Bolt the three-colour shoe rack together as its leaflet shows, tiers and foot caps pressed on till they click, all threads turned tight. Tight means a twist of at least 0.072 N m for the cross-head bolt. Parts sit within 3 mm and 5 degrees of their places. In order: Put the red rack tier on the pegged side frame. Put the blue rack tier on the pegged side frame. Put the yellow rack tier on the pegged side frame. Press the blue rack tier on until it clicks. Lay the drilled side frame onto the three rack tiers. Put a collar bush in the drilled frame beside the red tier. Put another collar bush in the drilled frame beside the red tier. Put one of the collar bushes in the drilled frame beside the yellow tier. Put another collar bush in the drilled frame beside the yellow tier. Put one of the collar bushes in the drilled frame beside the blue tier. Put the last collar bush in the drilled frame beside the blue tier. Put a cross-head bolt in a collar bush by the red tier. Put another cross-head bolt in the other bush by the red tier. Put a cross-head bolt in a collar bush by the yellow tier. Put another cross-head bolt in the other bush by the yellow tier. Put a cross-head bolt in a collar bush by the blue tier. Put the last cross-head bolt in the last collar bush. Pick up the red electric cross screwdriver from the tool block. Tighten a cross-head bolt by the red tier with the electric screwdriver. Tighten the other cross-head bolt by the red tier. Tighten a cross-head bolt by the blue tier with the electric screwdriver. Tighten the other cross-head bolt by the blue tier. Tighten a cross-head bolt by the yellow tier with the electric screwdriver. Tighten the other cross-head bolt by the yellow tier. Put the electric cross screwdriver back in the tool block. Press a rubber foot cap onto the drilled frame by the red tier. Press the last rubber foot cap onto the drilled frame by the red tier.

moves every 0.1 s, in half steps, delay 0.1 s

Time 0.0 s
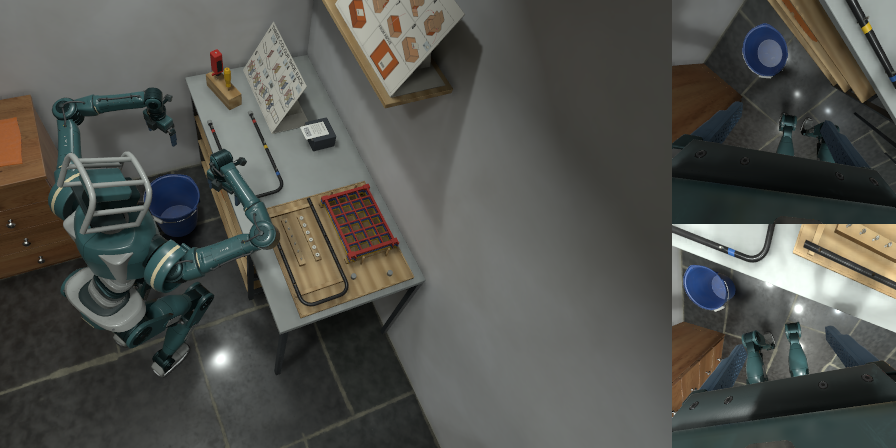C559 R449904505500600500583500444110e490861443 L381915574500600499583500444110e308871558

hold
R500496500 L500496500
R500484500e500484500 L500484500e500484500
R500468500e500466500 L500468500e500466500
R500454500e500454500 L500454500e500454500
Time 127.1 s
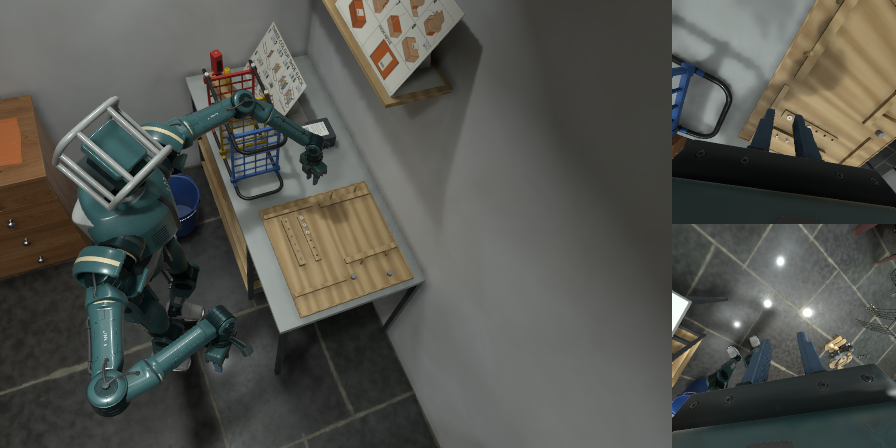C559 R467874343499596474473474407036e412812308 L531920536505600496568494427026e461829550

L501568411506498500500
L501564411510498499500
L500564411511498496500e538528438
L500564411511500496500e536528431
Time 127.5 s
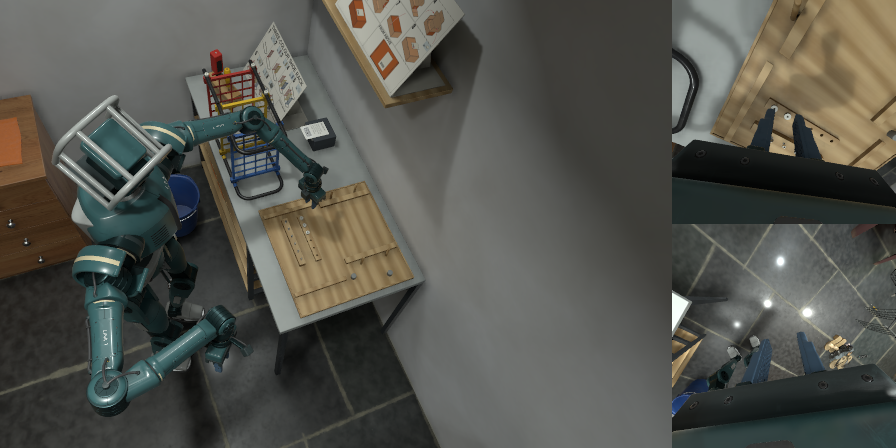C559 R467874343499596474473474407036e412811308 L532934517505600502569498428026e469835539

L502564417509500495500e531534428
L501558441505500496500
L501548466503500497500
L501528485
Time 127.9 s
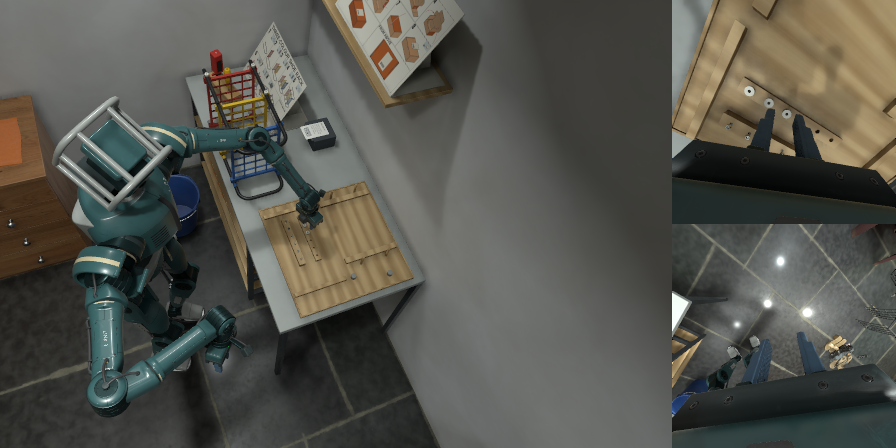C559 R467874343499596474473474407036e412812308 L532948502508599508570500428026e476844523

hold
hold
hold
hold
L501518497
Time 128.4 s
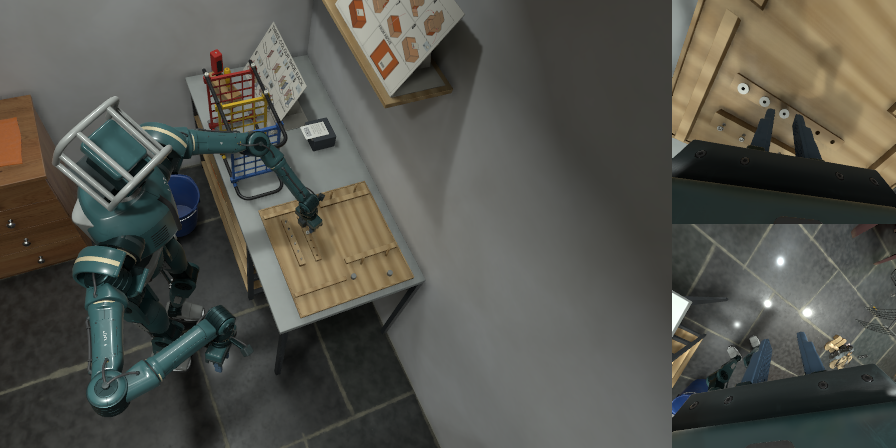C559 R467874343499596474473474407036e412812308 L532950501508599508570500428026e476845523

L501538496
L499542496
L499530498
L499516498
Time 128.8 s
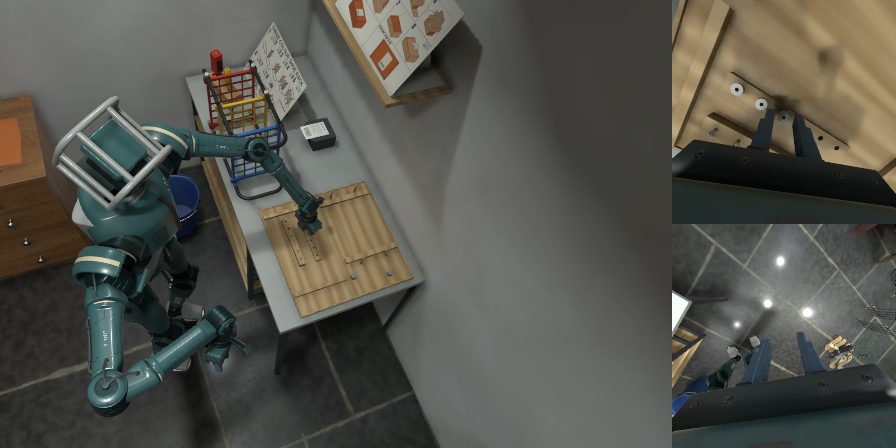C559 R467874343499596474473474407036e412812308 L532956501508599508570500428026e475852518

L500506500
hold
hold
L500500500500500500474
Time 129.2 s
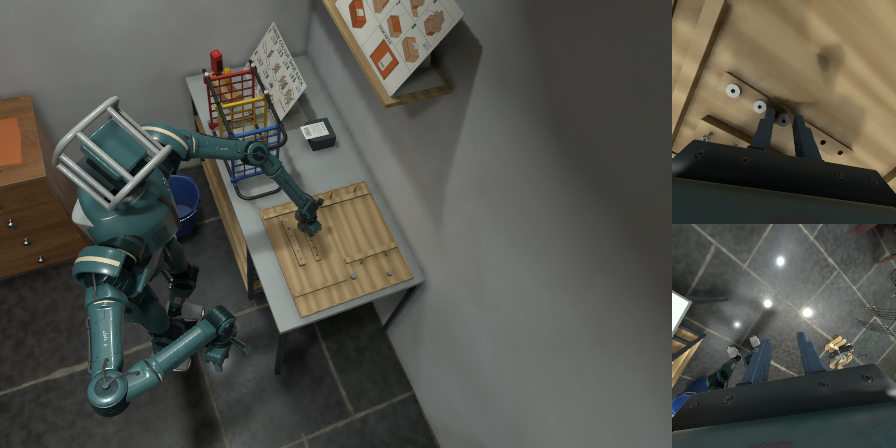C559 R467874343499596474473474407036e412812308 L532957500508599507570500428026e475852518

hold
hold
hold
hold
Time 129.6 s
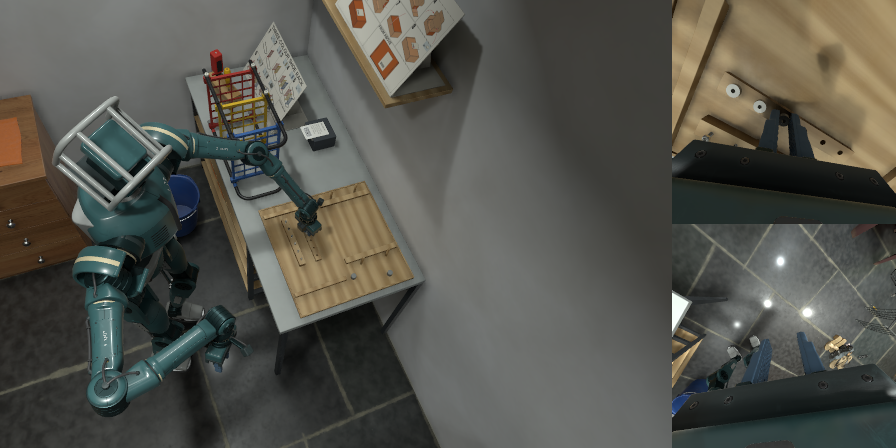C559 R467874343499596474473474407036e412812308 L532957500508599507570500428014e475852518

hold
L500496500
L500476500
L501454502
L501438515496498501500e503450541
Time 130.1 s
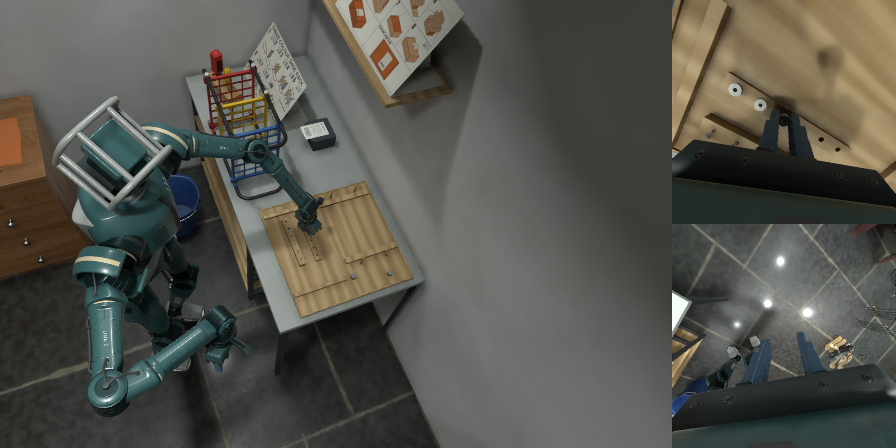C559 R467874343499596474473474407036e412812308 L532954501508599508570500428014e475851519

L503434533492498503500e496446550
L508430554486498503500
L511428570482496502500
L514426578480496498500
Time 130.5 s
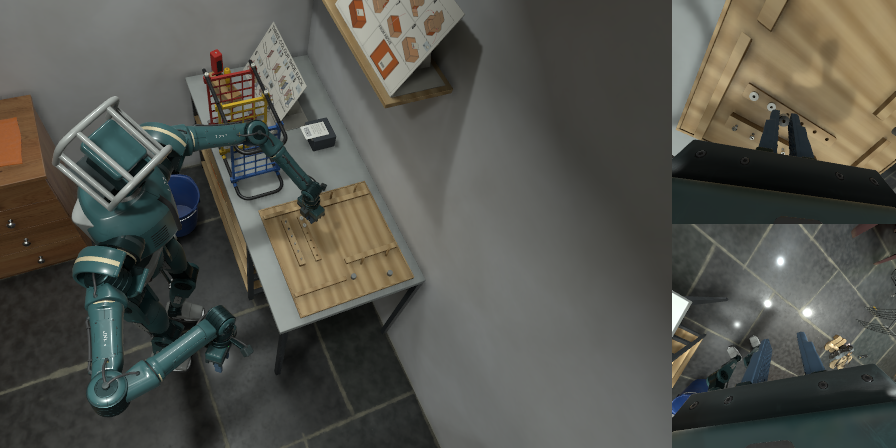C559 R467874343499596474473474407036e412812308 L533938511507600499571494430014e472838534

L514426580480498496500
L512424578481498494500
L507424578483498493500
L503424577485498492500
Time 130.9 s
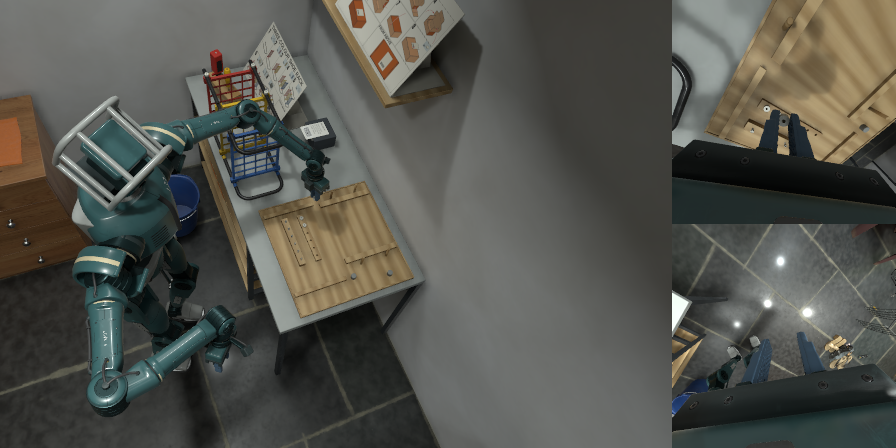C559 R467874343499596474473474407036e412812308 L536924525511599487572483432014e466834545

L498422577487498492500
L491420575490498491500e455468547
L484418571490498491500e446464546
L477418569491496492500
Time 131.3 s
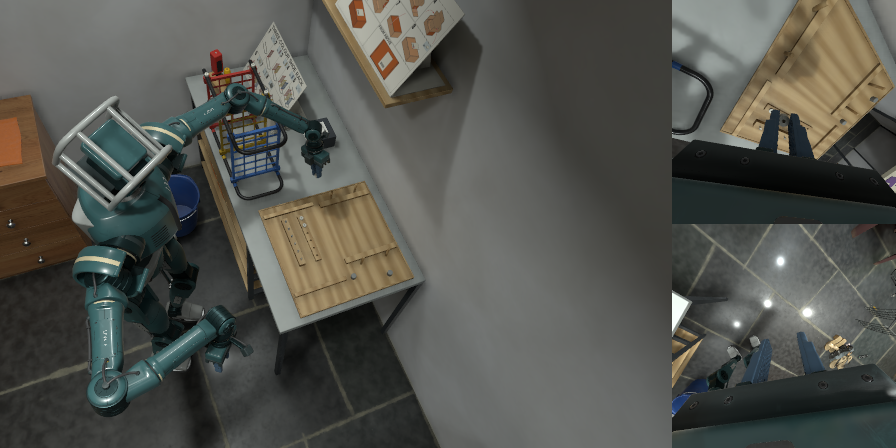C559 R467874343499596474473474407036e412812308 L535907542518596479571473435014e456829555

L470418567493496492500
L464418563495494491500
L459416560495492491500
L449420555495492491500
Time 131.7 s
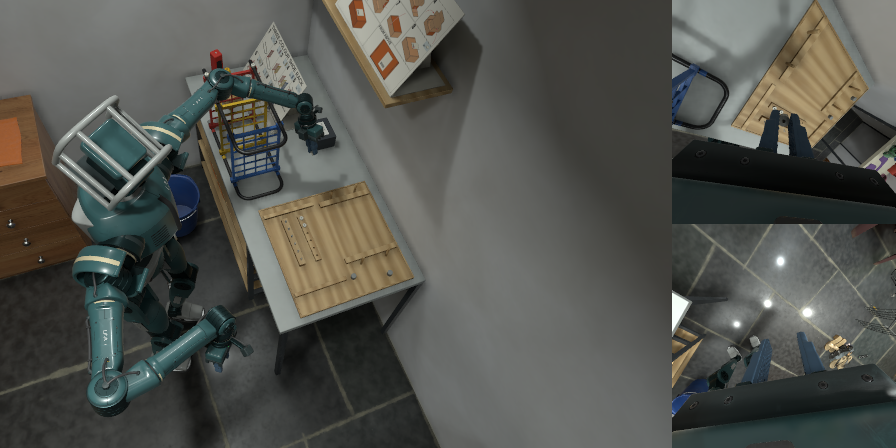C559 R467874343499596474473474407036e412811308 L528890556525594475571465439014e442823565

L442424553495492491500
L435430552497490492500
L426436550498488494500
L417448547501488496500
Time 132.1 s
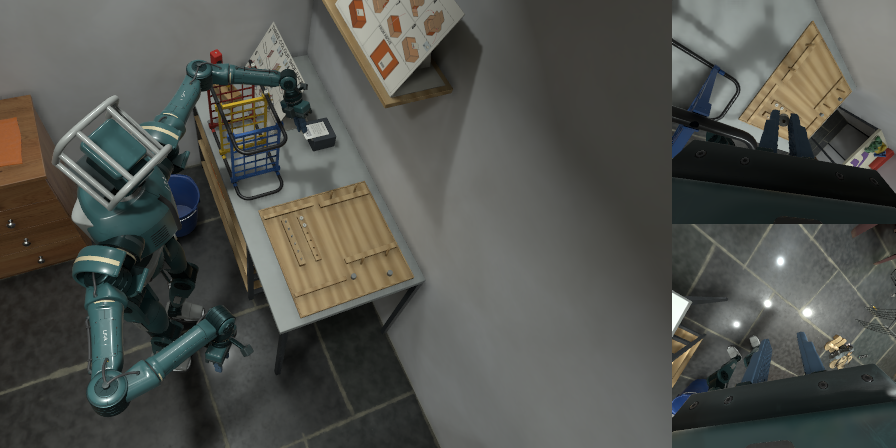C559 R467874343499596474473474407036e412811308 L514872568533591475573458446014e420823572

L410460545504488499500e408524508
L403474543505486503500e412532502
L398484541508486506500
L393496538510486509500
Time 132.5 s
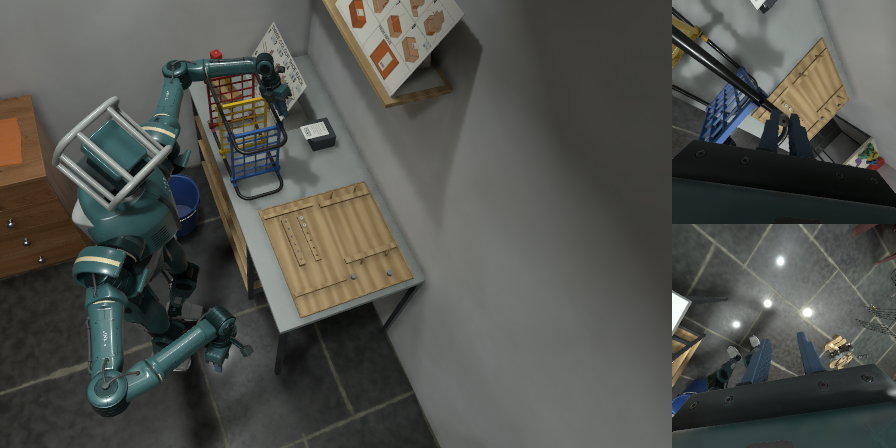C559 R467874343499596474473474407036e412812308 L493865578535592482578460452014e401828573

L389502535511486513500
L389506535512486517500e427516485
L389506533515486518500e430512481
L387504534515486520500e429506478
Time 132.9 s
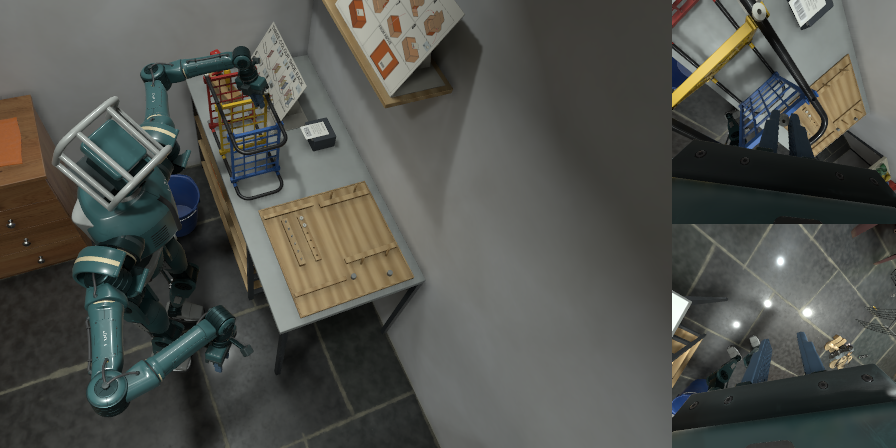C559 R466874343499596474473474407036e412812308 L473866584528596492585471457014e388831571

L384502531514486523500e430500475
L385502528514486523500e436498473
L389504527514486523500e440494472
L404510522511488520500e449494473
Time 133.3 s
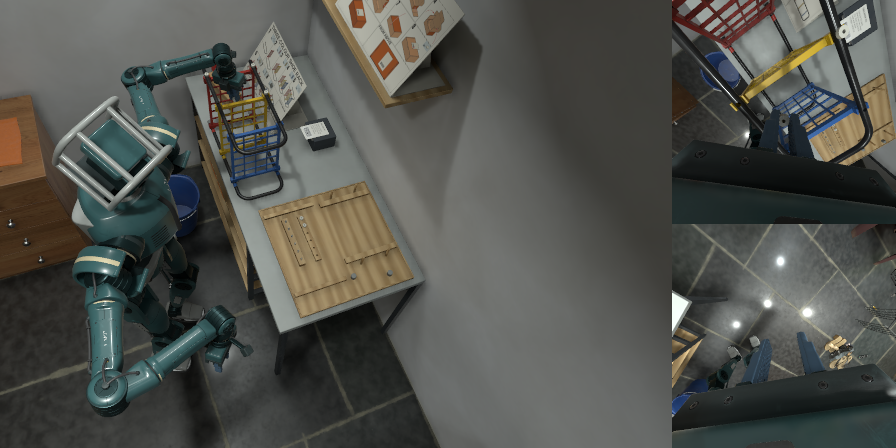C559 R467874343499596474473474407036e412812308 L446866591512599506593491465014e370831564

L423518516508490516500
L455528509506494511500
L482532504
L496522501
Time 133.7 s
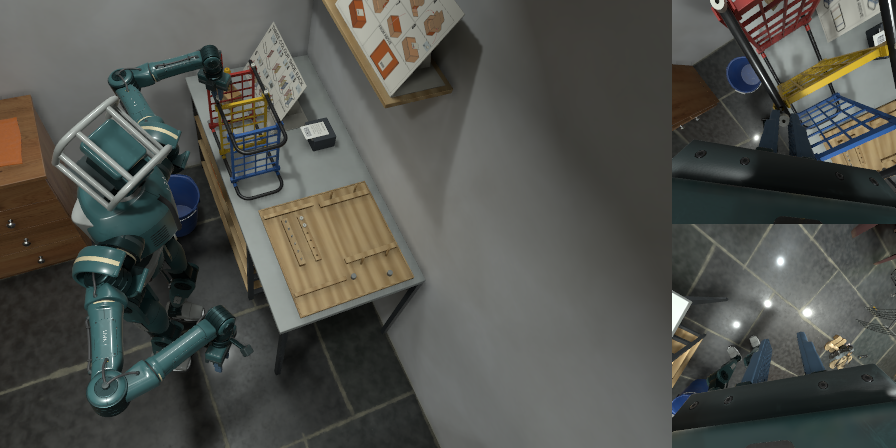C559 R466874343499596474473474407036e412812308 L435870594504599511595500469014e364831561

L500508500
hold
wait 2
L501502504
L502504506
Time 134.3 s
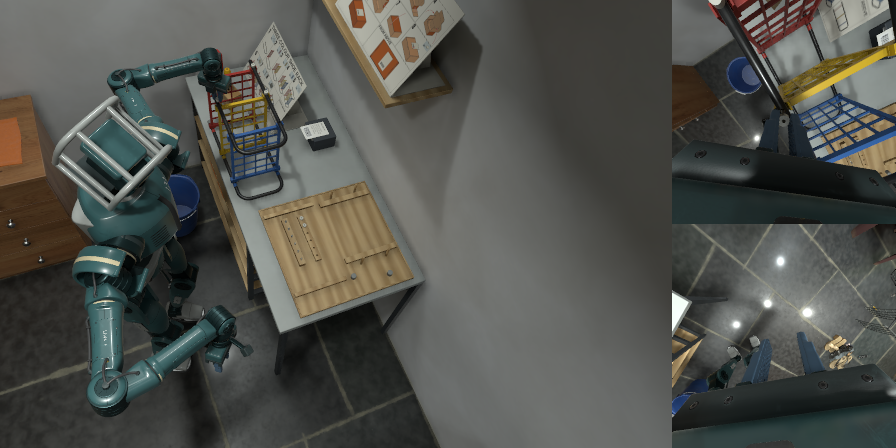C559 R467874343499596474473474407036e412812308 L435872594504599511595500469014e363831560

L501510504
L501516502
L500516500
L500514500
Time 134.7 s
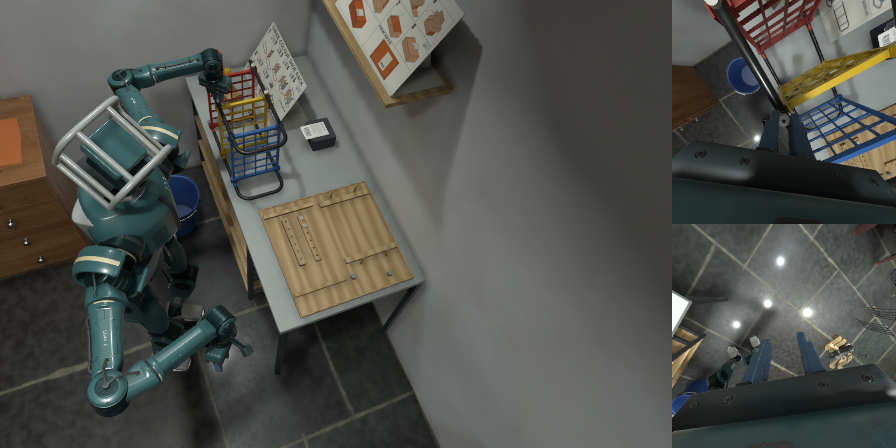C559 R467874343499596474473474407036e412812308 L435874595504599511595500469014e363831560

L500514500
L500512500
L500510500
hold
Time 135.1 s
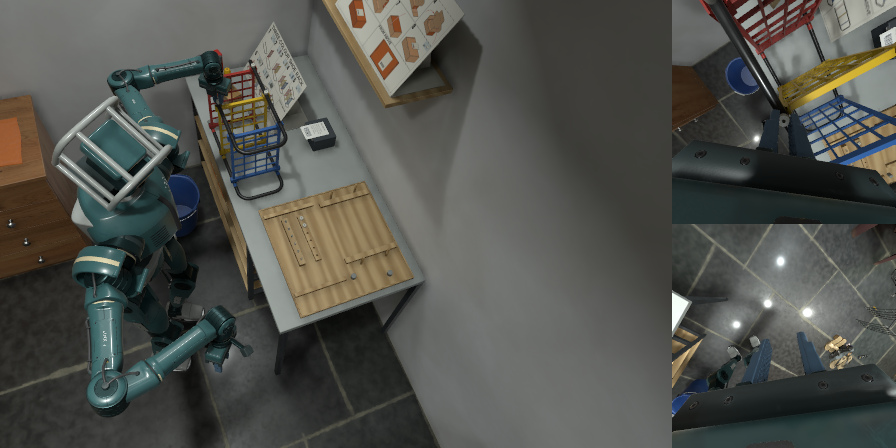C559 R466874343499596474473475407036e412811308 L435876595504599511595499469014e363831560

hold
L498502501
L498494501
hold
L500500500
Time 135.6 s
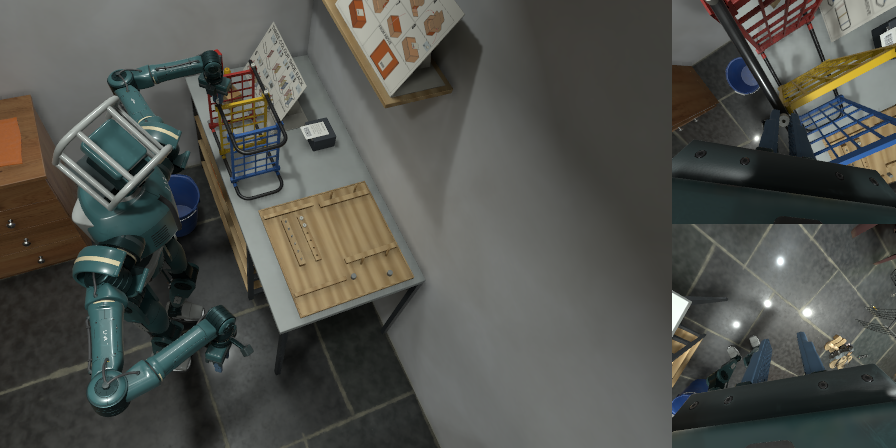C559 R467874343499596474473474407036e412812308 L435876595504599511595500469014e363831560

L502510499
L502514499
hold
hold
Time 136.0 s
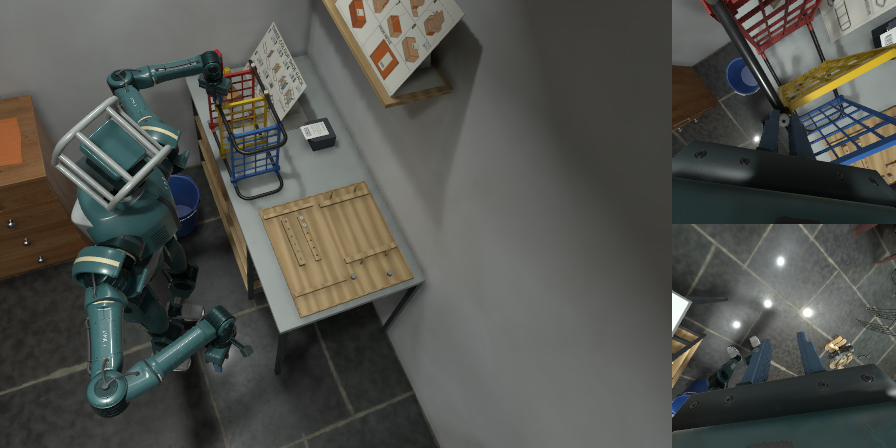C559 R466874343499596474473475407036e412811308 L435876595504599511595500469014e363831560

hold
L501502502e503506501
L501494502e503506501
hold
L500502500
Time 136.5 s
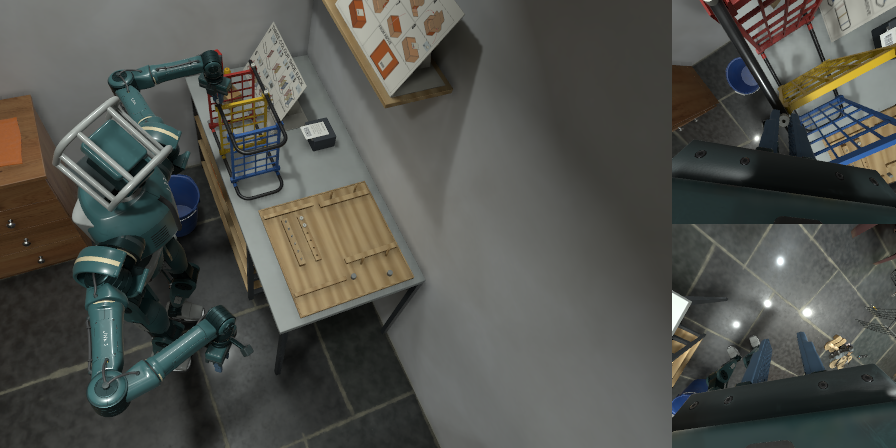C559 R467874343499596474473474407036e412812308 L435875595504599511595500469014e363832560

L499510498
L500512500
L500508500
hold
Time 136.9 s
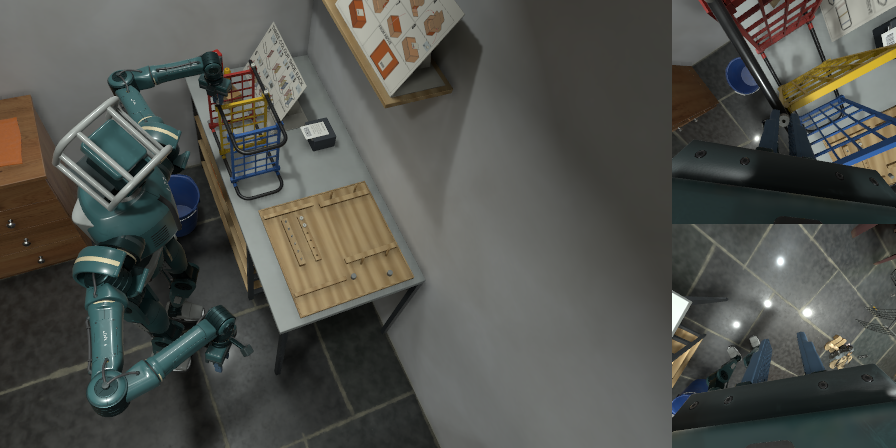C559 R467874343499596474473474407036e412812308 L435877595504599511595500469014e363832560

hold
hold
L500504500
L500506500500500500512
hold
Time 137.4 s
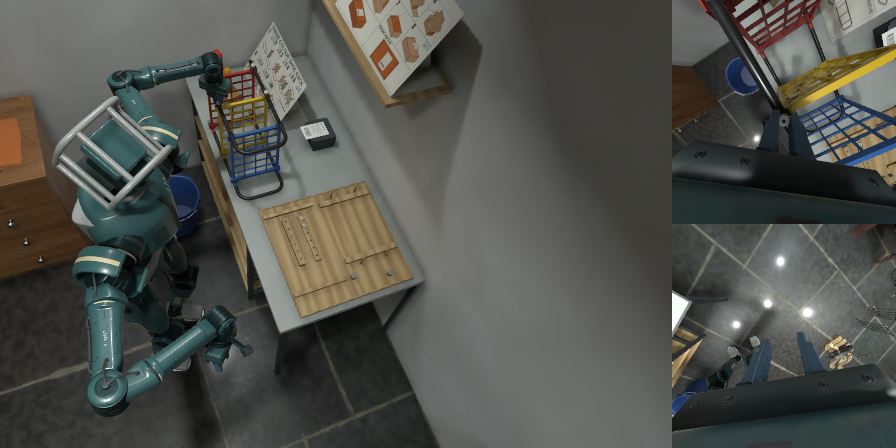C559 R467874343499596474473474407036e412812308 L435878595504599511595500469014e363832560

hold
hold
L500498500
L502482499
L508466499
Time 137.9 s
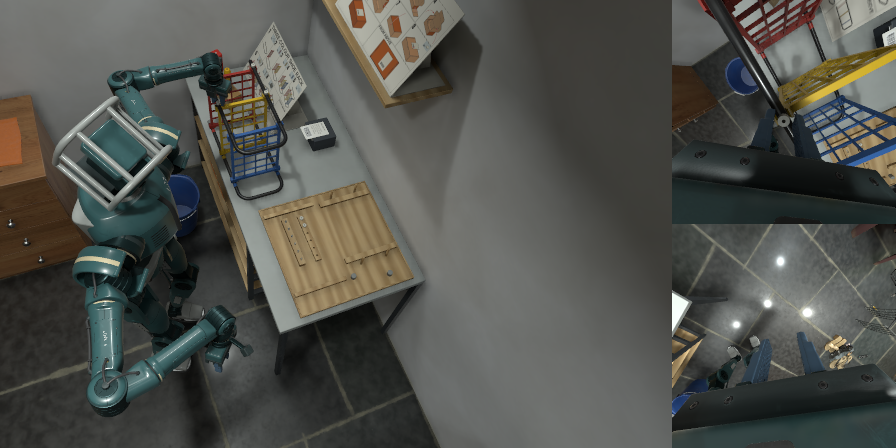C559 R467874343499596474473474407036e412812308 L435878595504599511595500469026e363832560

L530462496496504495503
L557470493492508490500e539504523
L585478488490514484500e554510528
L606486483489516480500e563506531
